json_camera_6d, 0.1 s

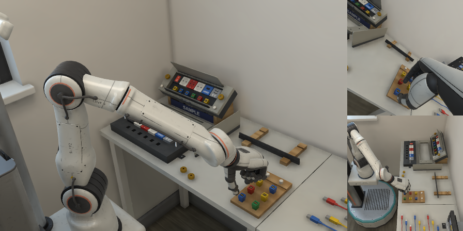R 224 226 1231, 13 82 56, 72 -47 52, 22, tips 21 36 177, 21 97 178, 9 62 105, -14 57 94, -31 56 85. Base. Camera 929, -8 -85 -52
{"arm": {"position": [0.224, 0.226, 1.231], "rotation": [-0.687, -0.336, 0.645, 0.716, -0.466, 0.520], "gripper": 0.022, "thumb": [0.021, 0.036, 0.177], "index": [0.021, 0.097, 0.178], "middle": [0.009, 0.062, 0.105], "ring": [-0.014, 0.057, 0.094], "little": [-0.031, 0.056, 0.085]}, "base": [0.000, 0.000, 0.000]}

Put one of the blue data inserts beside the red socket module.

{"arm": {"position": [0.226, 0.233, 1.234], "rotation": [-0.685, -0.329, 0.650, 0.716, -0.464, 0.521], "gripper": 0.022, "thumb": [0.021, 0.037, 0.177], "index": [0.021, 0.097, 0.178], "middle": [0.009, 0.062, 0.105], "ring": [-0.014, 0.057, 0.093], "little": [-0.030, 0.055, 0.084]}, "base": [0.000, 0.000, 0.000]}
